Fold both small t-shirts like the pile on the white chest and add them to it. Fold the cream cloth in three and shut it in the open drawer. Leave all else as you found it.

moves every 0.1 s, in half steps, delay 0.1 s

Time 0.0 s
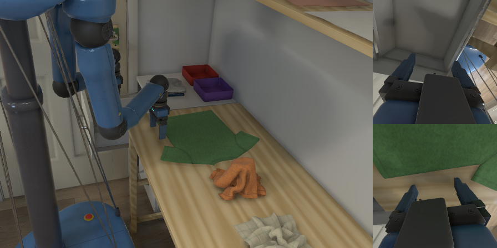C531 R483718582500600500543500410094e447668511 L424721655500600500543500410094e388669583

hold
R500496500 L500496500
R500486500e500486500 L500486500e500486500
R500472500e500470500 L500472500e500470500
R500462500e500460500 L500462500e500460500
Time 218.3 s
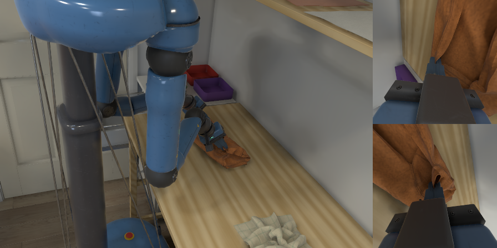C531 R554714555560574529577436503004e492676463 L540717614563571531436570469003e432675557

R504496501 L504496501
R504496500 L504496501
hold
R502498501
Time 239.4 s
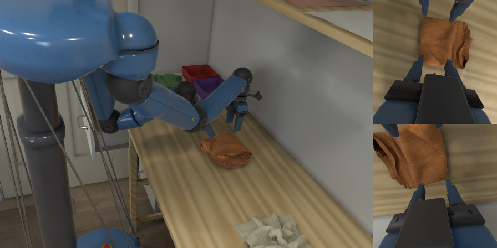C531 R562699573500600504459496591057e514653506 L536699559547587518539498408055e438685547

R474512546481496493500 L479508543489504494503
R480508535485498494500 L483506534493504497500
R487504523491498496500 L490504522494504498500
R494502511 L495502509
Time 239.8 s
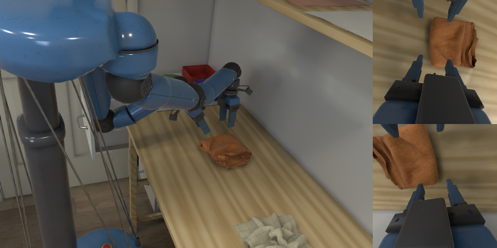C531 R557701582505600491457510590057e512639518 L532701568550586510535490407058e433686549

R499500502500500500500 L497500501
R501500498
hold
hold
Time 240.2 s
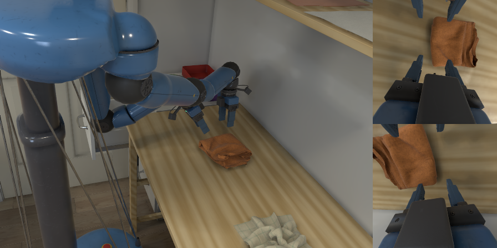C531 R557701582505599491457511590057e512635520 L531701568550586509535490407058e432686549

hold
hold
L501500498
hold
hold
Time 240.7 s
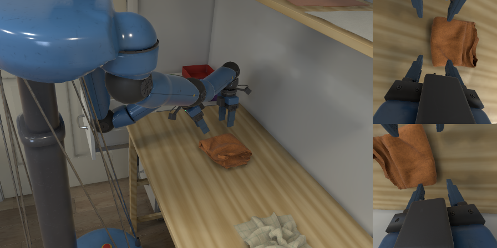C531 R557701582505599491457511590057e512635520 L531701568550586509535490407058e432686549

hold
R501510496501498496500 L501508496500494500500
R503522493503496493500 L505520493499490502500
R504536489505494491500 L506530489499486502500
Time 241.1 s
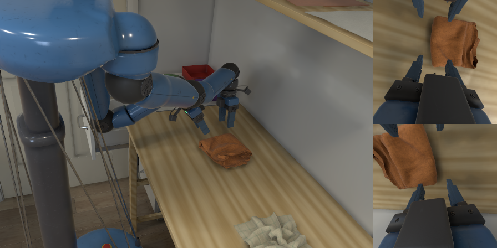C531 R557703582507599491456511589057e512637519 L532703568549586510538490408058e432686549

R507542488506492489500 L506538489499482502500
R504548489505494491500 L504544491499486502500
R502550494504496495500 L503546493500494500500
R501542496 L501538496
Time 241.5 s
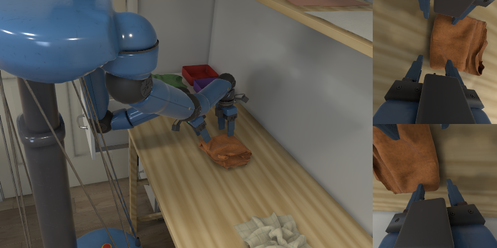C531 R558713580513599496453510588057e509647514 L533712566547587515547490412058e431686548

R500528500 L498528499
R500518500 L498520499
R500512500 L500514500
R500512500 L500510500
